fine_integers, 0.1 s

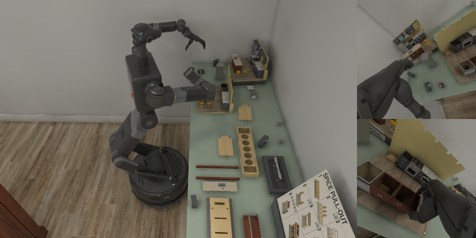R 423 84 878, -1 1 -100, 94 -34 -1, 29, tips 15 16 124, 15 76 125, 6 45 63, -11 43 56, -22 42 51. L 471 415 1070, 0 0 -100, -99 17 0, 96, tips 15 26 115, 21 -119 116, 4 -120 117, -12 -119 114, -29 -116 93. Base. Camera -164 -1352 2124, 19 70 -69, 96 -29 -3
42265,8364,87833,-25650,-17992,22,2894,1506,1633,12433,1530,7573,12544,632,4481,6259,-1052,4258,5565,-2195,4167,5105,47120,41464,106998,20189,-24020,44,9600,1476,2554,11518,2084,-11921,11575,357,-11985,11742,-1221,-11946,11369,-2864,-11624,9314,0,0,0

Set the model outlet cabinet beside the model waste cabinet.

42304,8332,87931,-25636,-17994,27,2994,1506,1535,12434,1532,7701,12552,636,4455,6279,-1076,4287,5533,-2149,4163,5102,47108,41482,107033,20203,-24033,36,9600,1469,2556,11514,2077,-11925,11512,353,-11987,11742,-1217,-11944,11373,-2876,-11606,9291,-25,3,1
